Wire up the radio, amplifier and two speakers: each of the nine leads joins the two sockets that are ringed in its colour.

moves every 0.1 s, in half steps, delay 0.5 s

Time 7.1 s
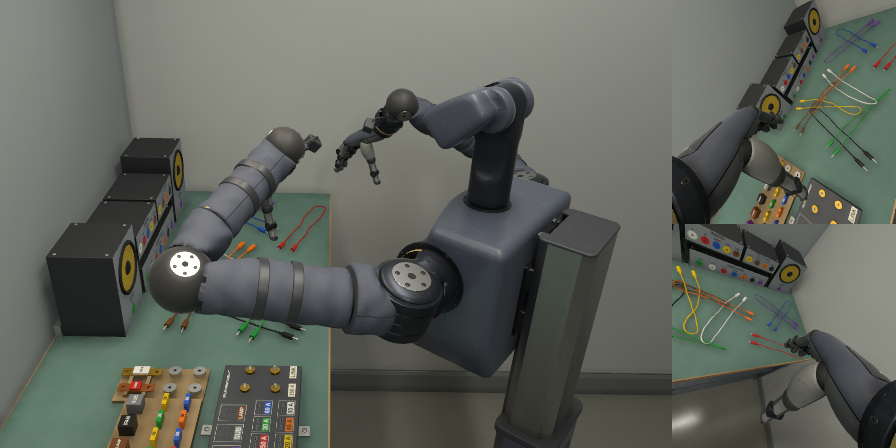C529 R517660613500600500422500562096t515488623i521606624m504606625r487607622l472604602e603650623 L461650527500600500578500438096t515512623i521394624m504394625r487393622l472396602e447625441

hold
R500496500 L500496500
R500484500e500484500 L500484500e500484500
R500470500e500468500 L500470500e500468500
R502458498e500458500 L502458500e500458500
R502448498e496456501 L502448498e500456502
R500448500e496456501 L500448500e500456502
R500460500e500460500 L500460500e500460500
R500462500e500462500 L500462500e500460500
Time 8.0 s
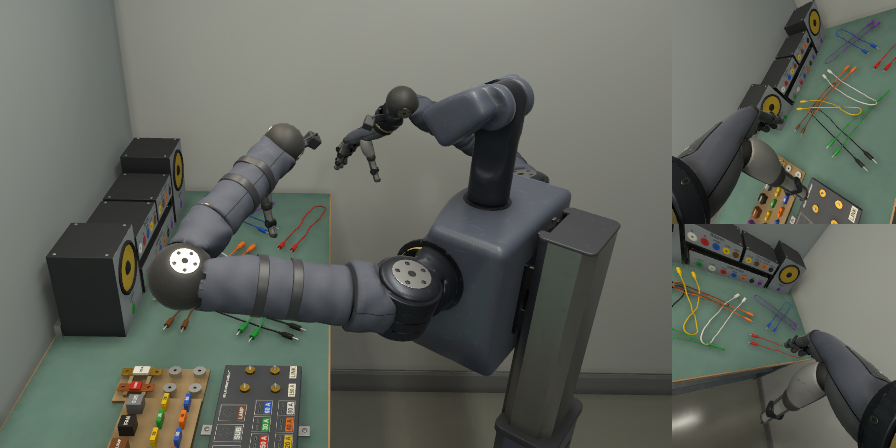C529 R517657613500600500422500562096t515488623i521606624m504606625r487607622l472604602e603646623 L461647527500600500578500438096t515512623i521394624m504394625r487393622l472396602e447621441

R500460500e500460500 L500460500e500460500
R500460500e500460500 L500460500e500460500
R500460500e500460500 L500462500e500462500
R500462500e500462500 L500462500e500462500
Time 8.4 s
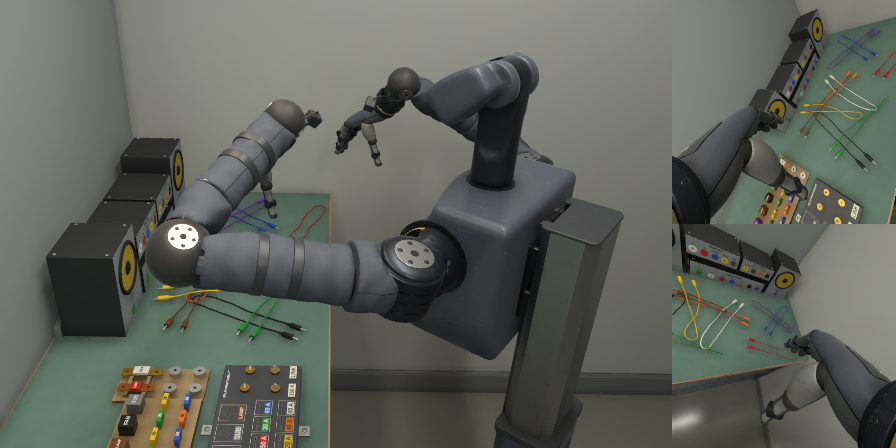C529 R517647613500600500422500562096t515488623i521606624m504606625r487607622l472604602e602639623 L461637527500600500578500438096t515512623i521394624m504394625r487393622l472396602e447614441

R500464500e500464500 L500464500e500462500
R500468500e502464500 L500466500e500464498
R500476500e506468499 L500476500e500470498
hold
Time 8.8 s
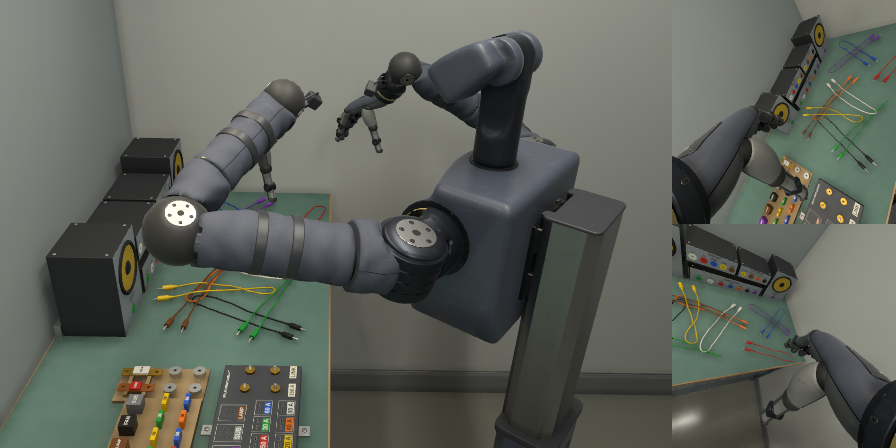C529 R517638613500600500422500562096t515488623i521606624m504606625r487607622l472604602e602628623 L461628527500600500578500438096t515512623i521394624m504394625r487393622l472396602e447603441

hold
hold
L500498500
hold
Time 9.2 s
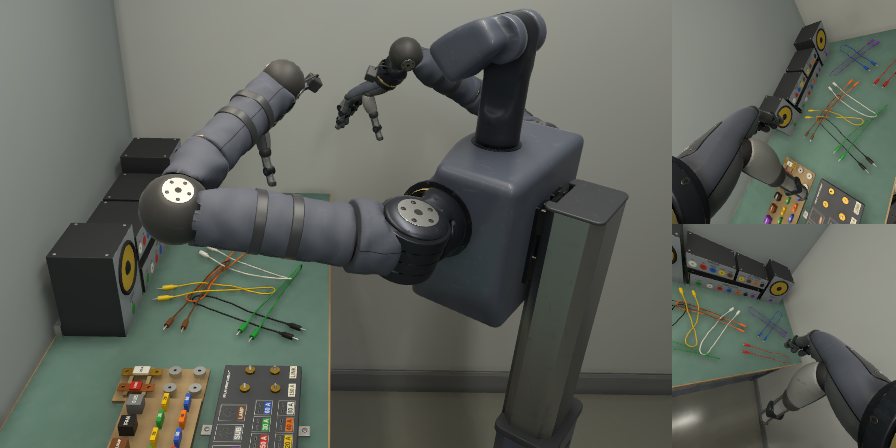C529 R517631613500600500422500562096t515488623i521606624m504606625r487607622l472604602e603622623 L461621527500600500578500438096t515512623i521394624m504394625r487393622l472396602e447597441

R495500497
R474510495503500503500
R450526494508500510500
R435556491517500521500
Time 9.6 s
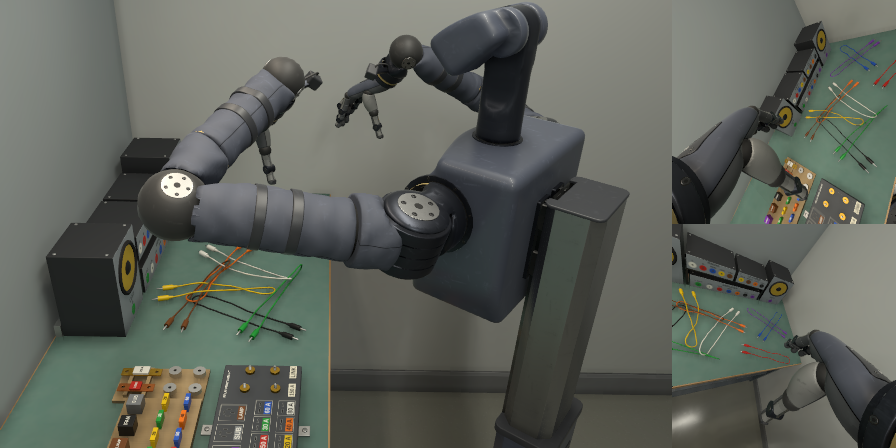C529 R517631613500600500422500562096t515488623i521606624m504606625r487607622l472604602e603620623 L461621527500600500578500438096t515512623i521394624m504394625r487393622l472396602e447595441

R435584485525500529500
R468600482528500535500
R500606480531500538500
R528602480531500538500
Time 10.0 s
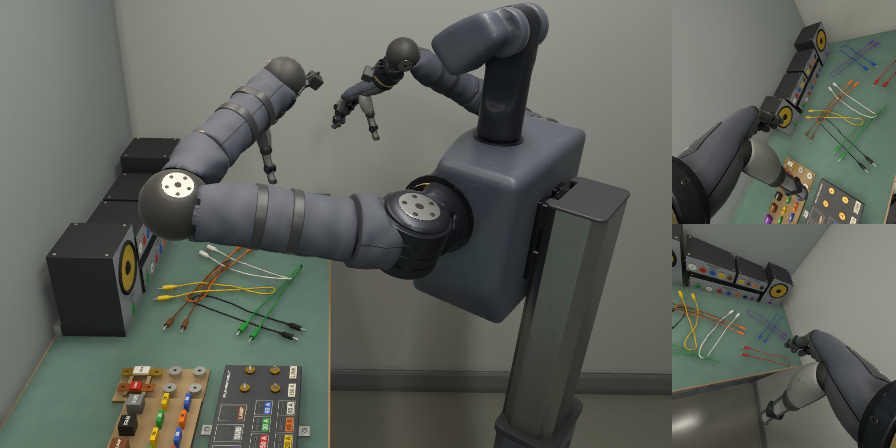C529 R511633612497600503422496562096t515488623i521606624m504606625r487607622l472604602e600622623 L461620527500600500578500438096t515512623i521394624m504394625r487393622l472396602e447595441

R544594478528500537500e585542469
R555588482526500533500e589528467
R576578484523498530500
R593566486520498524500
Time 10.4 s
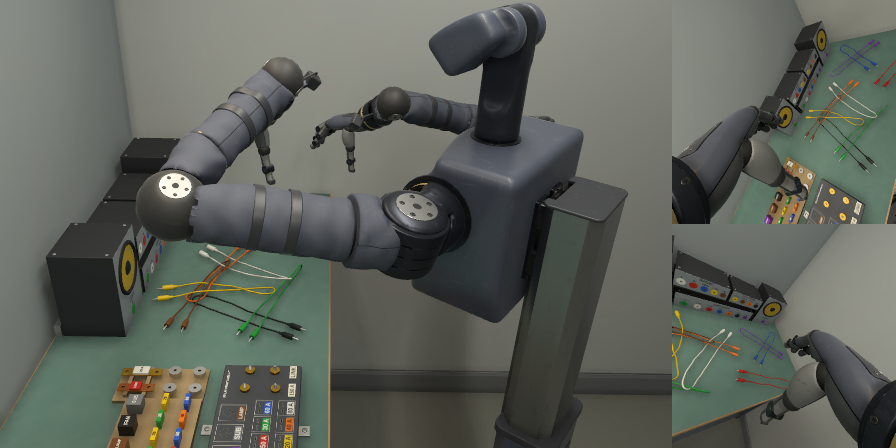C529 R502654610473594523427465559096t515488623i521606624m504606625r487607622l472604602e605635620 L461621527500600500578500438096t515512623i521394624m504394625r487393622l472396602e447595441

R586544490514500517500
R562524495508500509500
R529508500503500503500
R504502501
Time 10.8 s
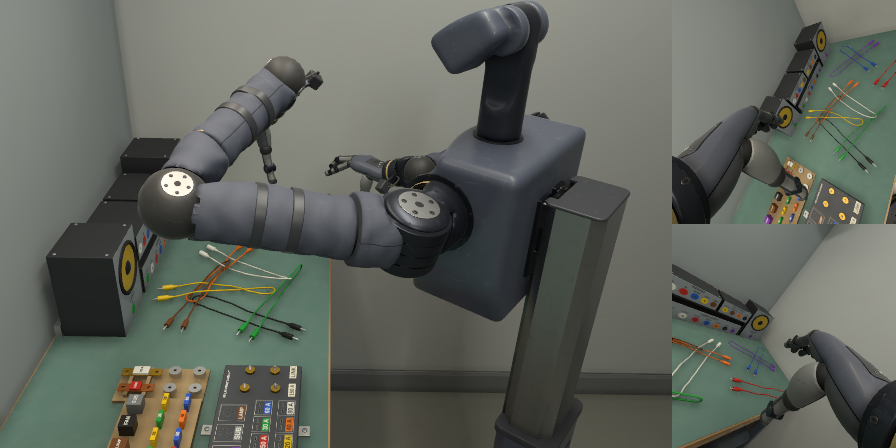C529 R511671607453580537438440550096t515488623i521606624m504606625r487607622l472604602e619642614 L461620527500600500578500438096t515512623i521394624m504394625r487393622l472396602e447595441

R498500500
hold
hold
hold
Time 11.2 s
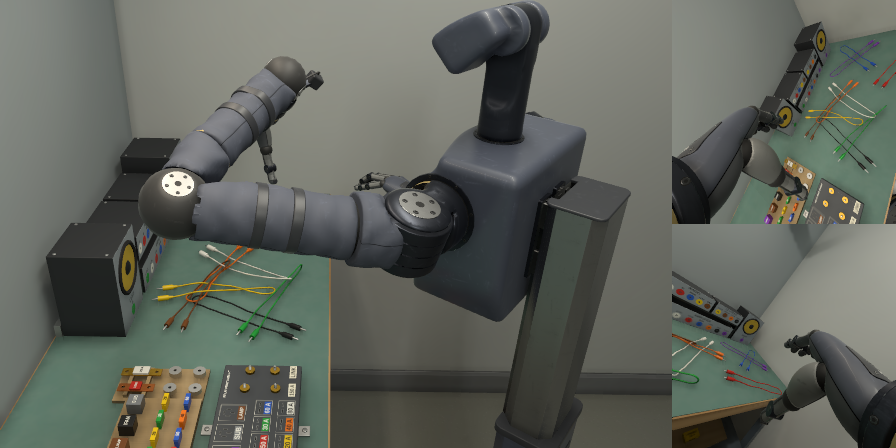C529 R528679605445571544445429544096t515488623i521606624m504606625r487607622l472604602e636637609 L461620527500600500578500438096t515512623i521394624m504394625r487393622l472396602e447595441

R500498502
hold
hold
hold
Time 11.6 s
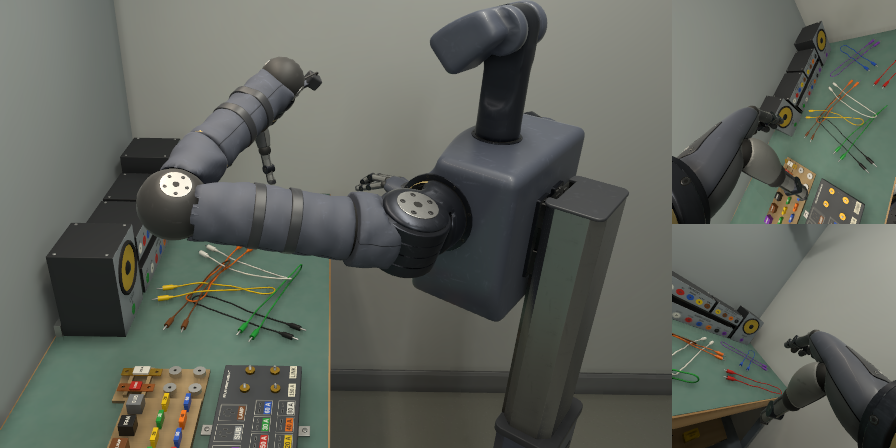C529 R527679605445571544445430544096t515488623i521606624m504606625r487607622l472604602e636637609 L461621527500600500578500438096t515512623i521394624m504394625r487393622l472396602e447595441

hold
B500500499
B500500494
B500500484
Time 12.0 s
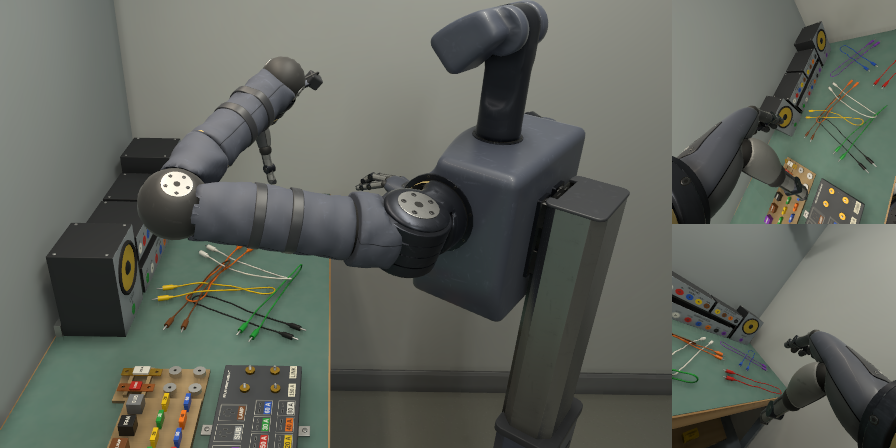C529 R528679605445571544445430544096t515488623i521606624m504606625r487607622l472604602e636637609 L461621527500600500578500438096t515512623i521394624m504394625r487393622l472396602e447595441

L500500500 B500500473
R504500501 B500500463
R505500503 L503500503 B500500453
B500500445
B500500438
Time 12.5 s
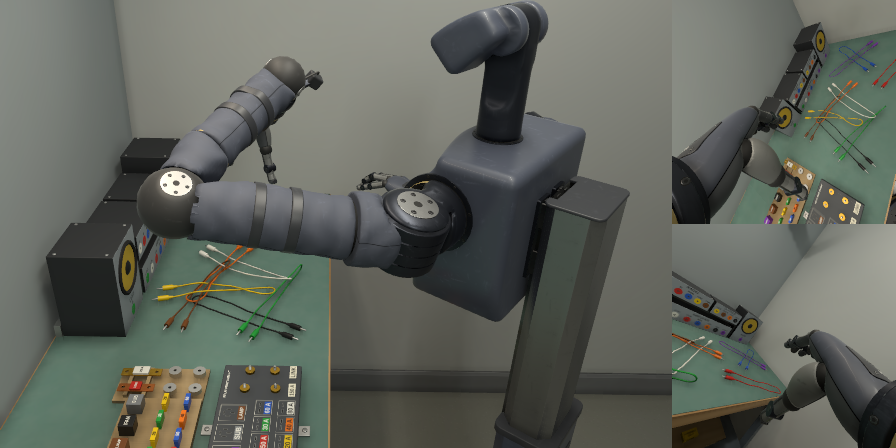C529 R529679606445571544445430545096t515488623i521606624m504606625r487607622l472604602e637637609 L461620528500600500577500437096t515512623i521394624m504394625r487393622l472396602e447595441

R502500500 B500500432
L502498500 B500500427
B500500424
B500500422
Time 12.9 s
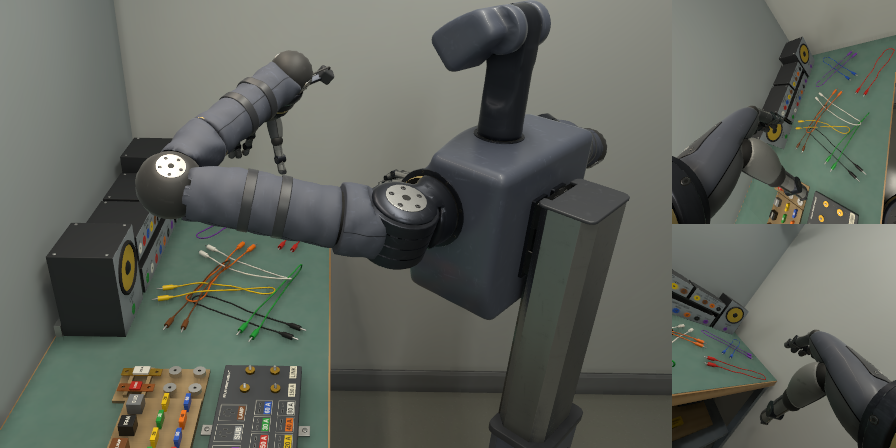C529 R547679611452571552452430552096t515488623i521606624m504606625r487607622l472604602e655636598 L469621544500600500567500426096t515512623i521394624m504394625r487393622l472396602e441595461

B500500421
L500500500 B500500421
B500500423
B500500427
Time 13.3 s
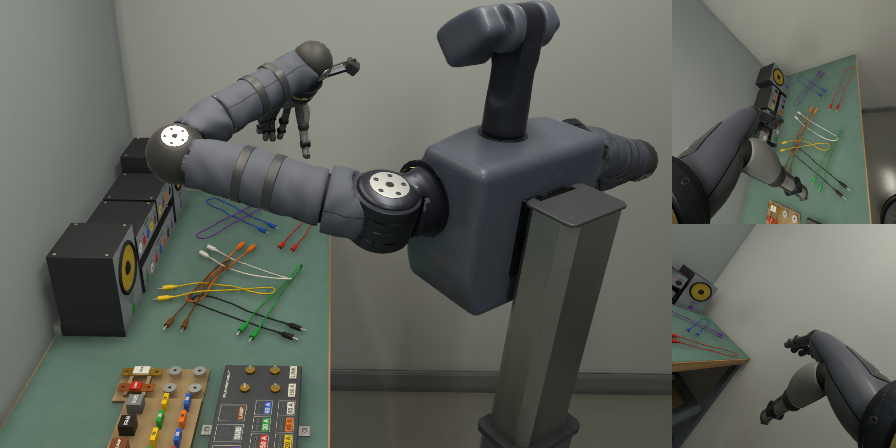C529 R575679615465571561465430562096t515488623i521606624m504606625r487607622l472604602e678636578 L484620566500600500550500413096t515512623i521394624m504394625r487393622l472396602e439595491

B500500433
B500500440
B500500447
L498500498 B500500455
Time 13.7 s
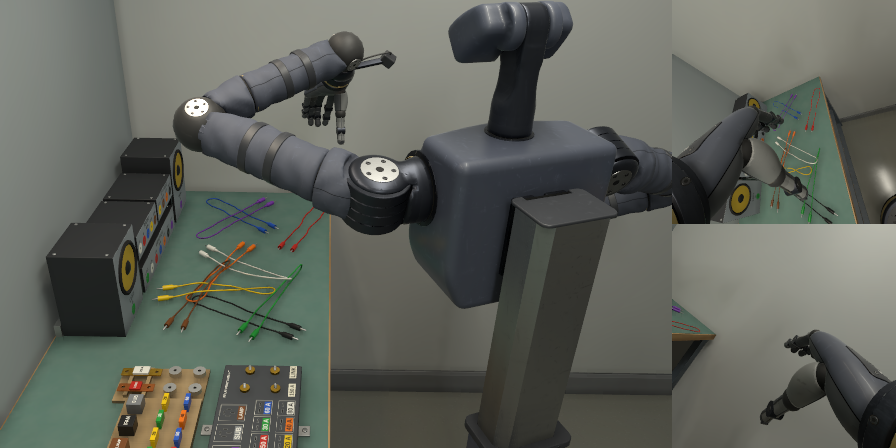C529 R606679611480571568480430568096t515488623i521606624m504606625r487607622l472604602e697636551 L506620586500600500528500404096t515512623i521394624m504394625r487393622l472396602e445595524

R498500500 B500500464
B500500475
L498500498 B500500485
R496498501 L496500499 B501500495
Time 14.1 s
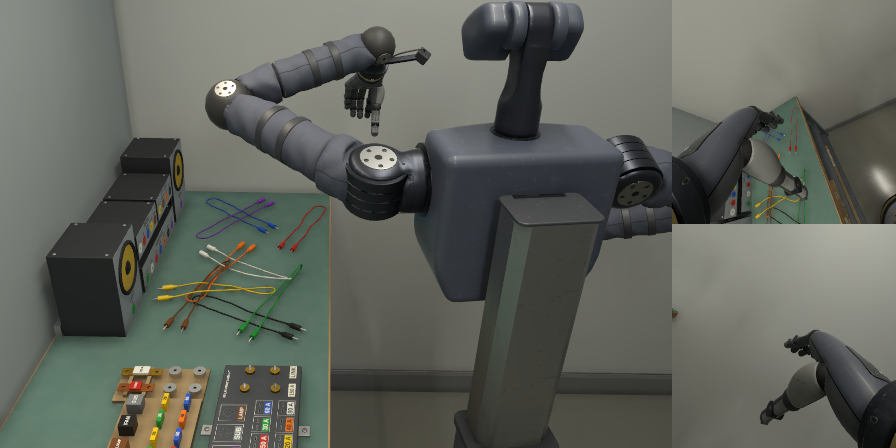C529 R629679603493571570493430571096t515488623i521606624m504606625r487607622l472604602e707636527 L526620597500600500509500400096t515512623i521394624m504394625r487393622l472396602e454595547

B507500500
B517500501
B528500500
B537500500
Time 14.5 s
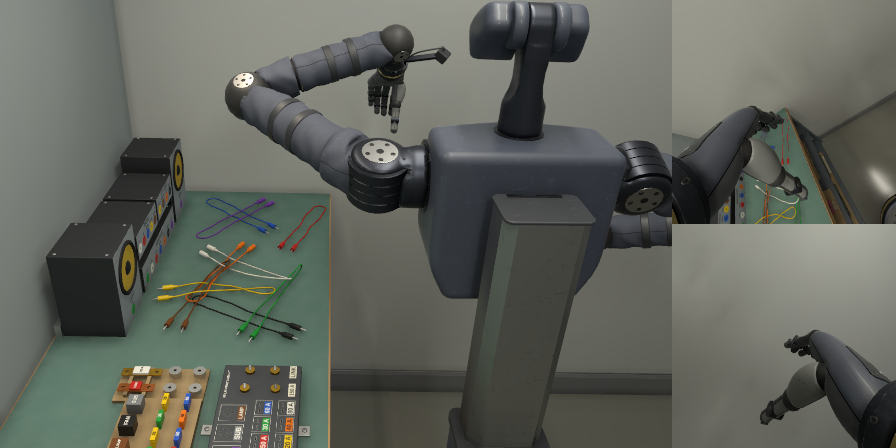C529 R638679598499571570499430571096t515488623i521606624m504606625r487607622l472604602e710636516 L535620601500600500501500400096t515512623i521394624m504394625r487393622l472396602e459595557

B546500500
B554500500
B560500500
B563500500
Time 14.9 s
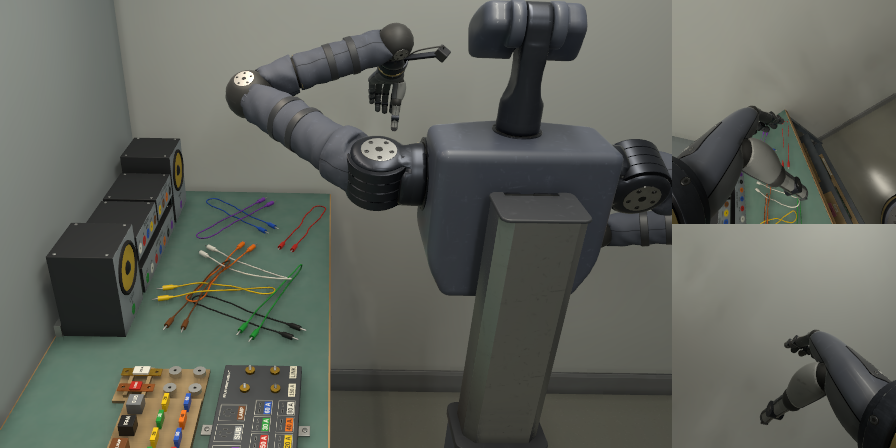C529 R638678604499571571499429571096t515488623i521606624m504606625r487607622l472604602e709637523 L535620606500600501501501400096t515512623i521394624m504394625r487393622l472396602e459595564

B566500499
B567500499
B566500500
B563500500
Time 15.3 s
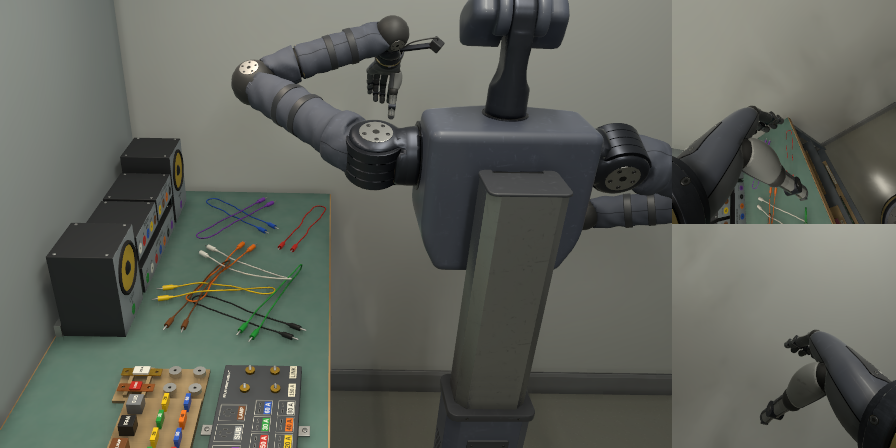C529 R638679628499571571499429571096t515488623i521606624m504606625r487607622l472604602e709637546 L535620630500600500501500400096t515512623i521394624m504394625r487393622l472396602e459595587

B559500500
B553500499
B546500499
B537500500
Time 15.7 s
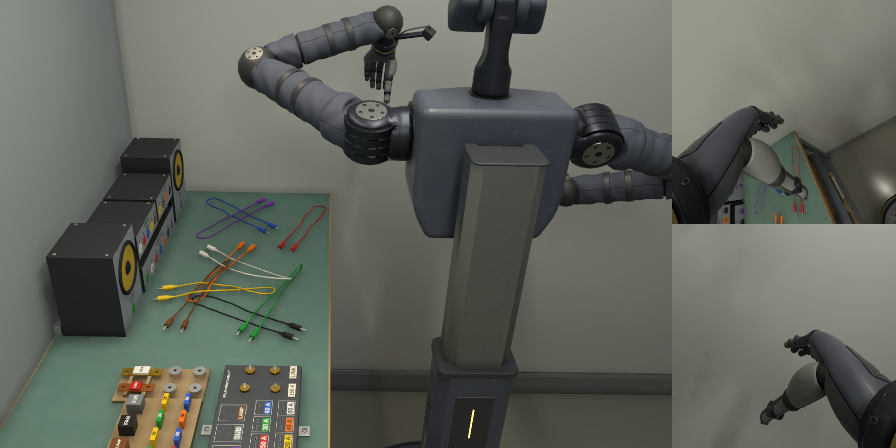C529 R638679657499571570500430571096t515488623i521606624m504606625r487607622l472604602e709637575 L535621660500600500501500400096t515512623i521394624m504394625r487393622l472396602e459595616

R499498496502500500500 B527500500
B517500500
hold
hold
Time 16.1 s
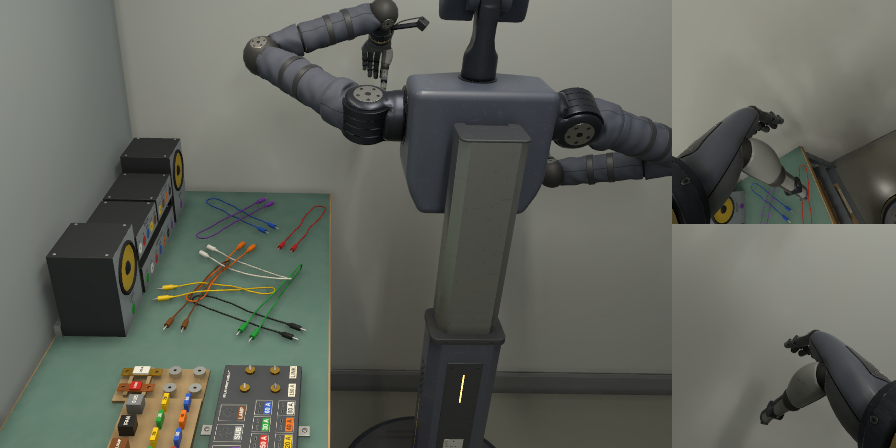C529 R638679681499571570500430571096t515488623i521606624m504606625r487607622l472604602e709637598 L534621684500600500501500400096t515512623i521394624m504394625r487393622l472396602e459595640

hold
hold
hold
R501502504
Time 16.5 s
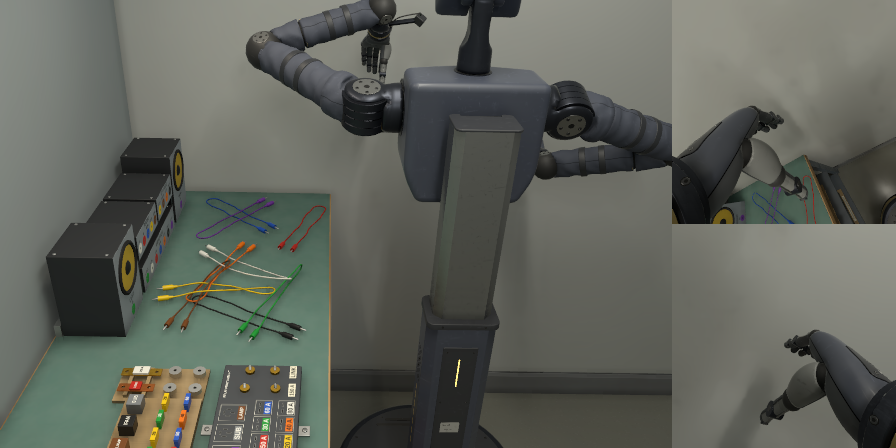C529 R637679690499571571499429571096t515488623i521606624m504606625r487607622l472604602e709637606 L534621692500600499501499400096t515512623i521394624m504394625r487393622l472396602e459595648

hold
hold
hold
Lm500501500
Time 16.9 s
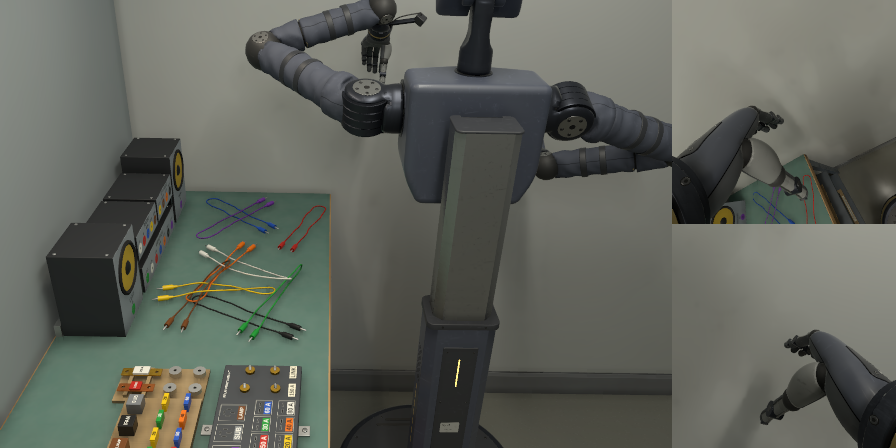C529 R637679688499570571499429570096t515488623i521606624m504606625r487607622l472604602e709637606 L534620690500600500501500400096t515512623i521394624m504394625r487393622l472396602e459595648

Li498500500m500515500r500508501l500501501
Li496500500m500547485r500538496l502520507
Li495500500m501555465r502563471l505552498
Lm502540454r502552450l507562471
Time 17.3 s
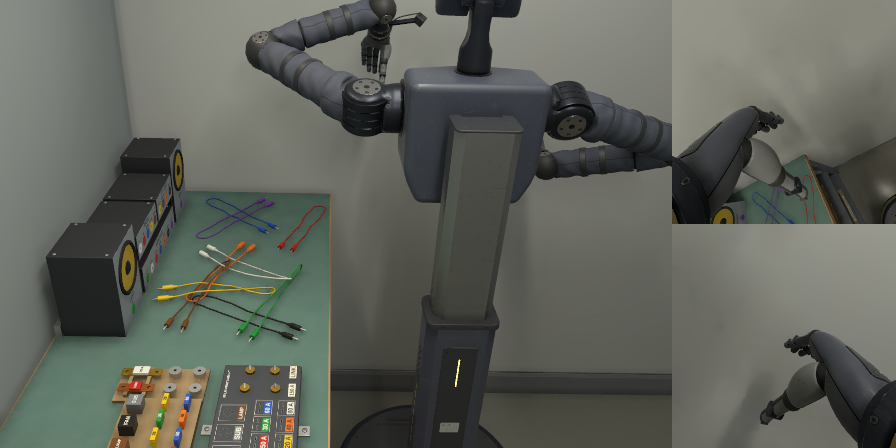C529 R638679689499571571499429571096t515488623i521606624m504606625r487607622l472604602e709637606 L534620691500600500501500400096t515512623i521394624m504394625r487393622l472396602e459595648

Li498500500m502517465r502525452l505540452
Lr501504474l502513464
Ll500499483
hold
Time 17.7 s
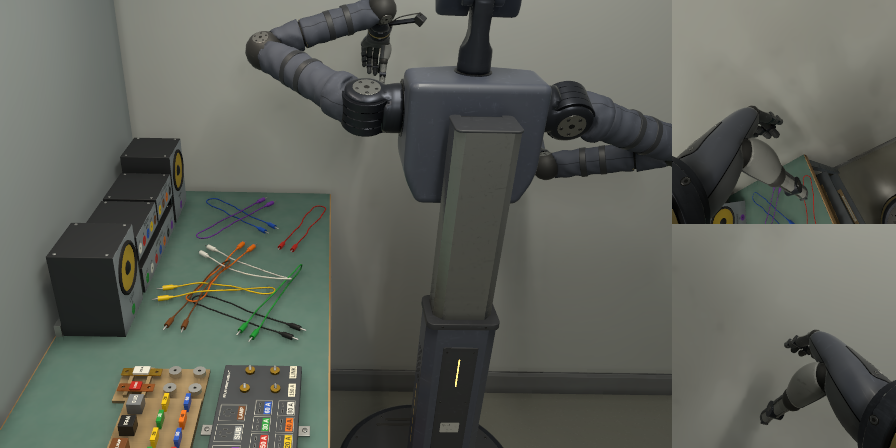C529 R638679689499571571499429571096t515488623i521606624m504606625r487607622l472604602e709637606 L534621691500600500501500400080t515512623i517394624m504440610r487435615l474421609e459595648

L487506497t500492501i500508501r500500499l500499497
L465520487500498500500t500488501i500511501r500500499
L436534479500494498500t500487501i500512501
L410548470500492498500t500489497i500513491
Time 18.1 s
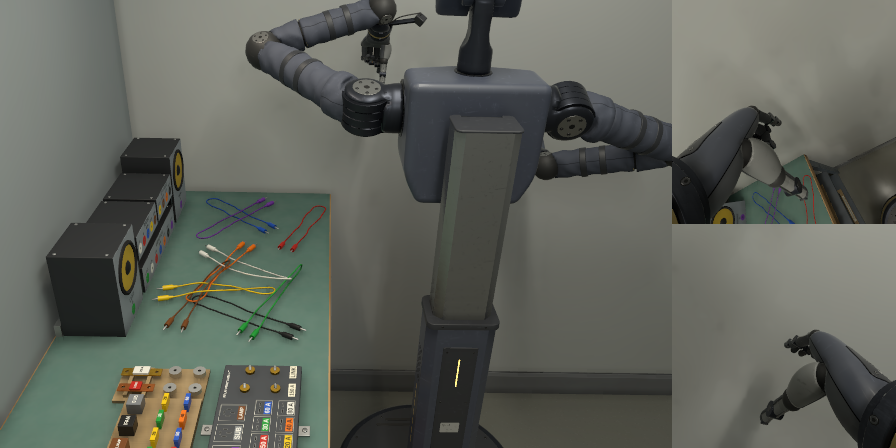C529 R638679689499571571499429571096t515488623i521606624m504606625r487607622l472604602e709637606 L534620691500600500501500400072t515512623i515395624m506457575r490460568l479462564e459595648

L407550469500492498500t500489490i500514486
L427540475t501487483i501512484
L458524484500496500500i501510491
L485510495t500489491i501510496
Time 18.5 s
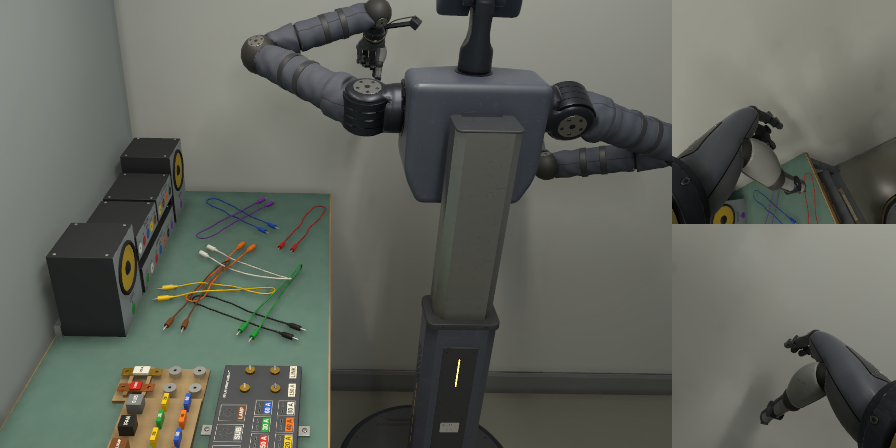C529 R638679689499571571500429571096t515488623i521606624m504606625r487607622l472604602e709637606 L527625689500600500503500400055t515501624i515406625m506457575r490460566l478461560e453599641

Lt500490497i501510499
Lt501489499i501506500
Lt501492500i501505500
Lt500500499i501505498m500500499r500500499l501500499
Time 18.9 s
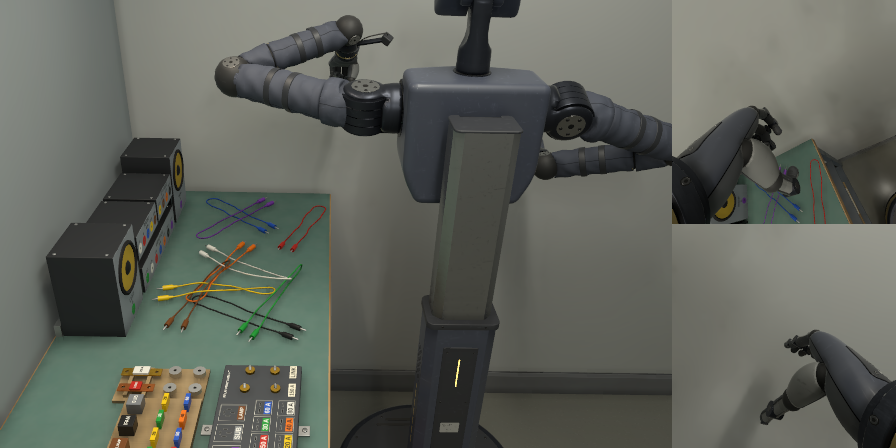C529 R637679688499571571499429571096t515488623i521606624m504606625r487607622l472604602e709637606 L512633683502600500507500400032t517486612i516422610m506457575r490460566l478461560e443605626

Lt500505500i500502500m500499500l501500500e501508504
Lt501500500e503526512
Lt501497500e503534516
Re500500500 Lt500496500e505534515
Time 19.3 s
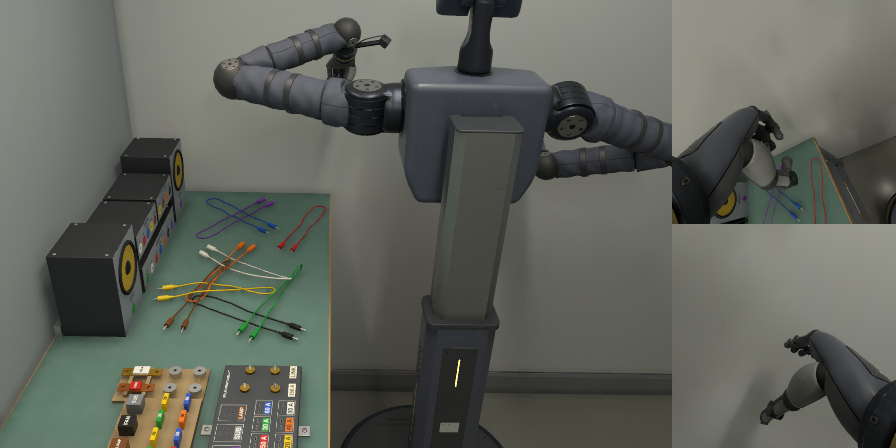C529 R638679689499571571499429571096t515488623i521606624m504606625r487607622l472604602e709637606 L511634683501600500507500400013t517473607i517433608m506457575r490460566l478461560e442606623

Lt500493498i501507497m500500499l500500499e507534515
Lt501485494i503516492m500500497r500500497l500500497e510540518
Lt500500501i500499500m500501500r500500501l500500501e513546522
Lt500505502m500500501r500500501l500500501e515546521
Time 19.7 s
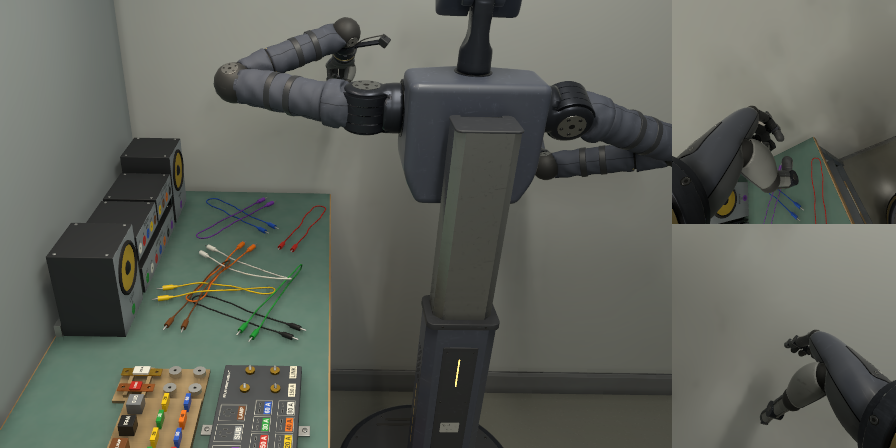C529 R638679689499571571499429571096t515488623i521606624m504606625r487607622l472604602e709637606 L511633683501600500508500400013t518473606i518435608m506456574r490460566l479461559e442610625

Le520548524
Le524552528
Le531558530
Le535558531
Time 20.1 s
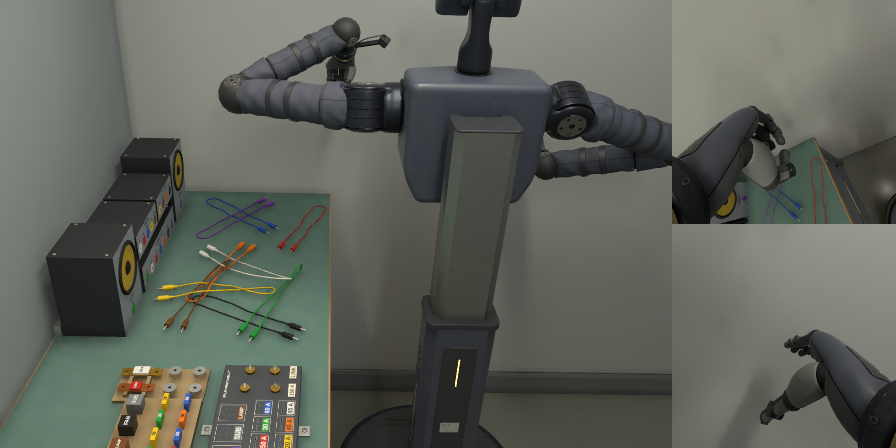C529 R638679689499571571499429571096t515488623i521606624m504606625r487607622l472604602e709637606 L511633683502600500508500400000t518463603i519446603m506456573r490460564l479461558e444616628

Le527542523
hold
hold
hold
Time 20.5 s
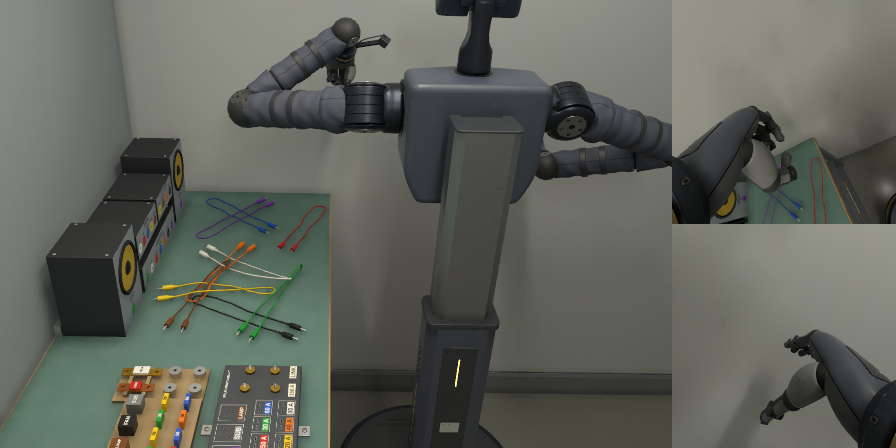C529 R638679689499571571499429571096t515488623i521606624m504606625r487607622l472604602e709637606 L511633683502600500508500400010t518471606i518436607m506456574r490460566l479461559e450630635

L478510492e471486459
L456524487500498500500e453488426
L445530481500496498500e454494412
L444530479502494498500e457486403
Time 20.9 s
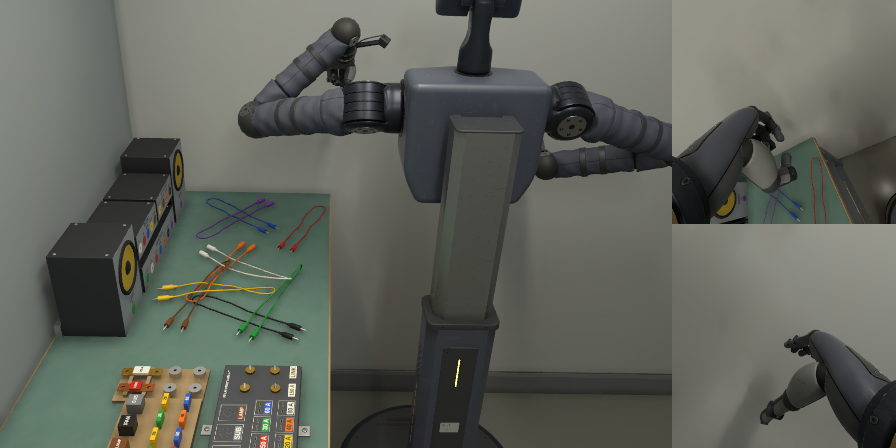C529 R638679689499571571499429571096t515488623i521606624m504606625r487607622l472604602e709637606 L511634683501600500507500400010t518471606i518436607m506456574r490460566l479461559e453636638

L445530481
L450528484500496500500e464456399
L458524486e479476423
L463522488500498500500e497516447
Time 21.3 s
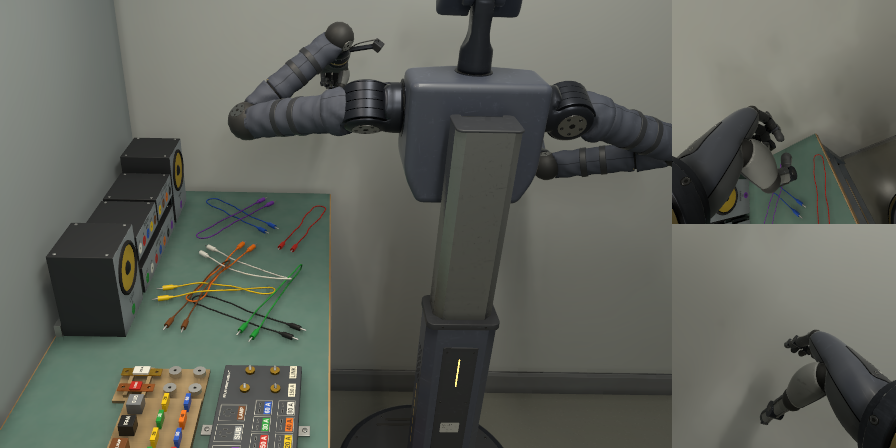C529 R638679689499571571499429571096t515488623i521606624m504606625r487607622l472604602e709637606 L505637682501600500509500400010t518471606i518436607m506456574r490460566l479461559e448634630

L463522490500496500500
L461522490
L463522488500496500500
L445530481500496500500
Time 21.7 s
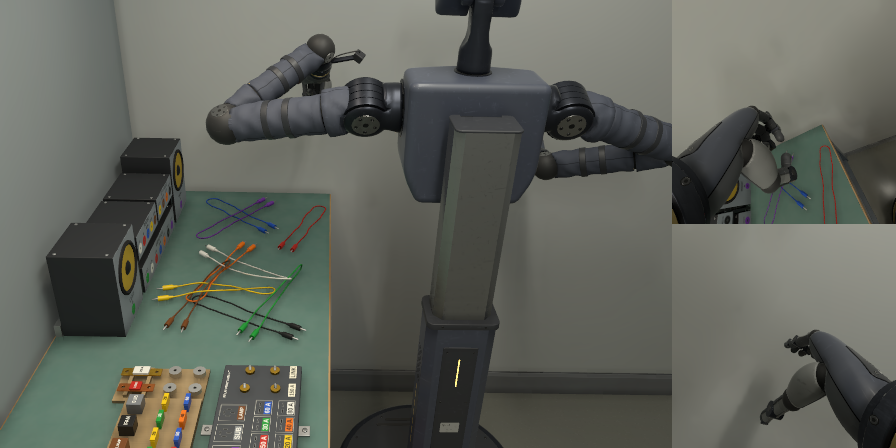C529 R638679688499571571499429571096t515488623i521606624m504606625r487607622l472604602e709637606 L493644677502600500512500401010t518471606i518436607m506456574r490460566l479461559e438627604

L418544472500494498500
L401558466500490498500
L394564461500486498500
L397566461500478498500
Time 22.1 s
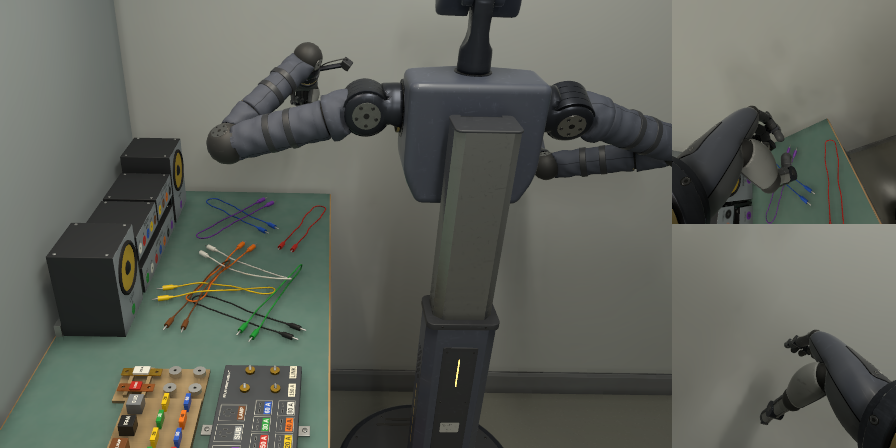C529 R638679689499571571499429571096t515488623i521606624m504606625r487607622l472604602e709637606 L486648676503600501514500401010t518471606i518436607m506456574r490460566l479461559e440637599

L403568459501468496500
L415570459503456493500
L430570458504444491500
L450566459506438491500
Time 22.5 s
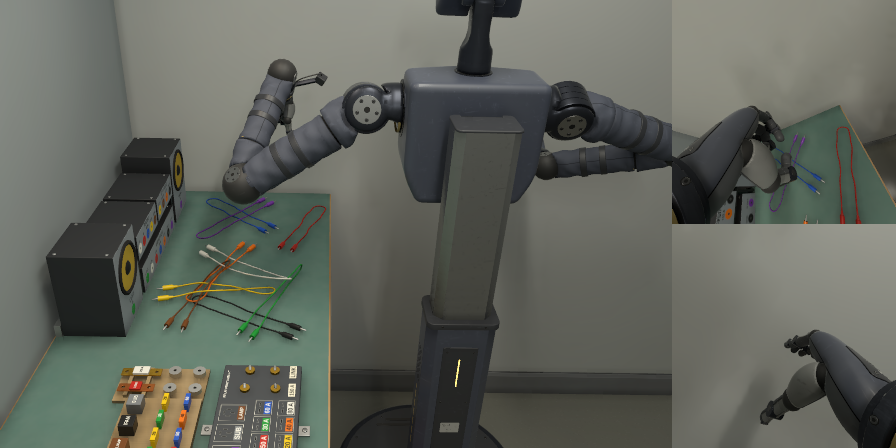C529 R638679689499571571499429571096t515488623i521606624m504606625r487607622l472604602e709637606 L465660668505600501521500402010t518471606i518436607m506456574r490460566l479461559e453660582

L470558465509434492500
L481552469511432494500
L484550471511434494500
L485550470513434493500
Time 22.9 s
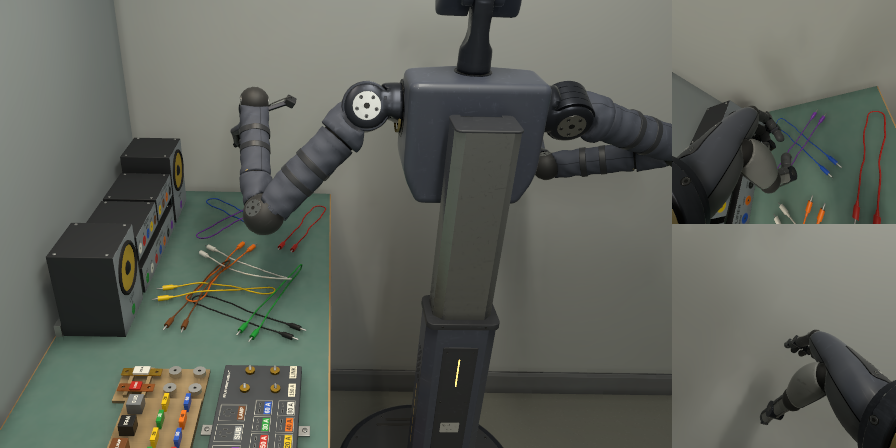C529 R638679689499571571499429571096t515488623i521606624m504606625r487607622l472604602e709637606 L446675659510599505551499414010t518471606i518436607m506456574r490460566l479461559e466671570

L485550470513434495500
L485552470512434497500e573530507
L484552471512434499500e547512492
L484550471513434501500e526500480
